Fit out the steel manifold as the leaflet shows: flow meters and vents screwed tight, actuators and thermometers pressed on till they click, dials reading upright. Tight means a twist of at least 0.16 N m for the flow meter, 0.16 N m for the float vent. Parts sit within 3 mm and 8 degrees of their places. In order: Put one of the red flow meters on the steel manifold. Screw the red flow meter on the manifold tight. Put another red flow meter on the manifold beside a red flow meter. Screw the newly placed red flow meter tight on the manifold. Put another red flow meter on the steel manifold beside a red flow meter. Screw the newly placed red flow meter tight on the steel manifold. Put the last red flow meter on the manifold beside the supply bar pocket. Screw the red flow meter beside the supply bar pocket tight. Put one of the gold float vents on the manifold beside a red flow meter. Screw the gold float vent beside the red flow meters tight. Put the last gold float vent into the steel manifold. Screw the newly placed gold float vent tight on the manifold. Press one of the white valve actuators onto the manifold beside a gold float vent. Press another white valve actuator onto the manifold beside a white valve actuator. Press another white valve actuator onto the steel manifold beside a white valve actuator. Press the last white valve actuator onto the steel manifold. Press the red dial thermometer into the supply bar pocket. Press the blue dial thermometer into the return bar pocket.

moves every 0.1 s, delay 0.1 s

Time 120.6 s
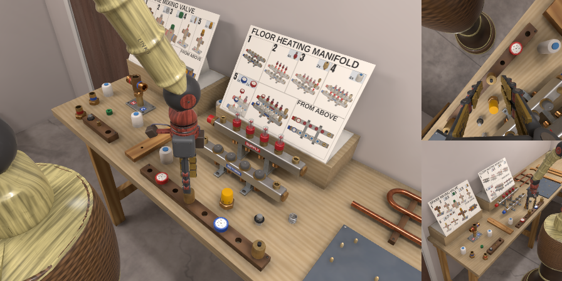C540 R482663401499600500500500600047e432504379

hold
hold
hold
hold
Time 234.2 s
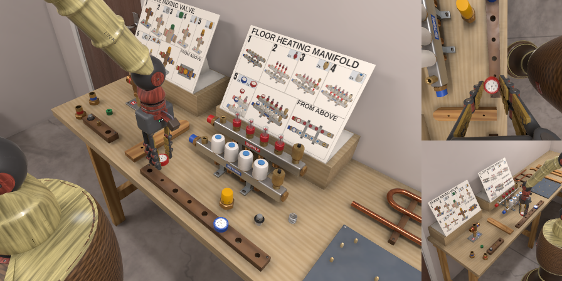C540 R464657427501600501431501428039e411510379

R536464542
R540474546
R541481547
R541487547
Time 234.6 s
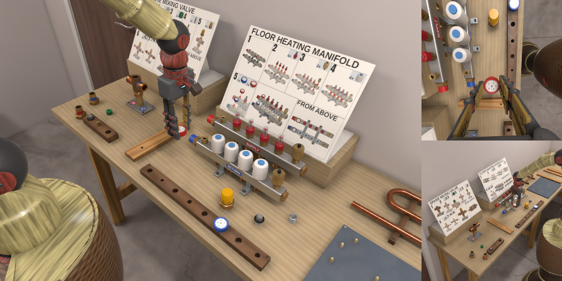C540 R477647442499600499431499428039e417511385

R541490548
R541494548
R540496546
R533499539
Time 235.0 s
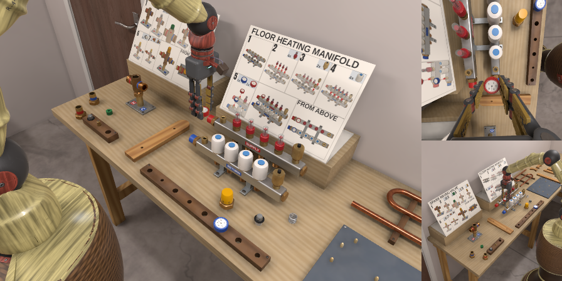C540 R496644464499600499431499428039e432520401

R525500530
R515503517
R507504508
hold
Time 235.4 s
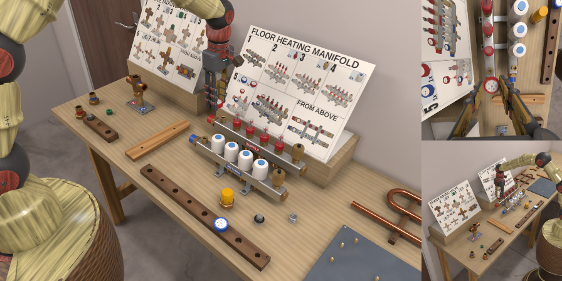C540 R504645473499600499431499428039e438525407

hold
hold
hold
R499499500
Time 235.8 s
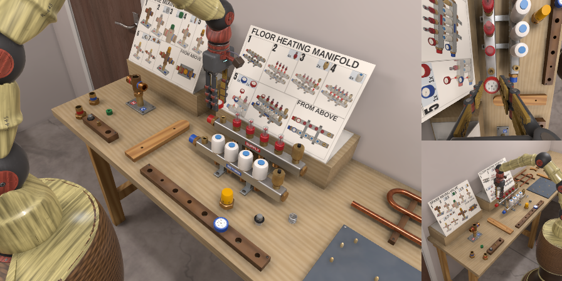C540 R504646473500600500431500428039e438525408

hold
hold
R498498499
hold
hold
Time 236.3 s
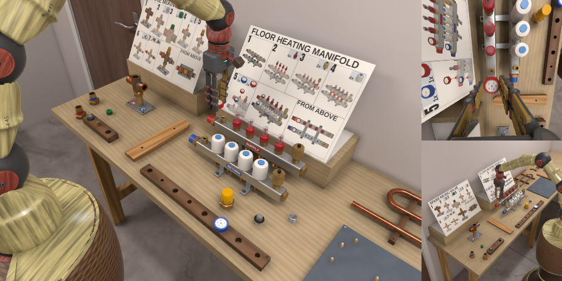C540 R504646473500600500431500428039e438525408

hold
R501499497
R504500494500499500500
R508501490
R510502489
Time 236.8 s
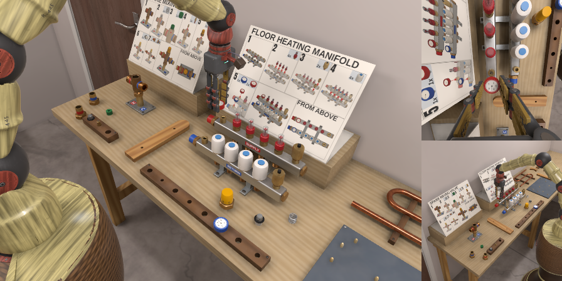C540 R506647471500600500431500427039e439526407

R508503491
R504503495
R500504497
R499505499
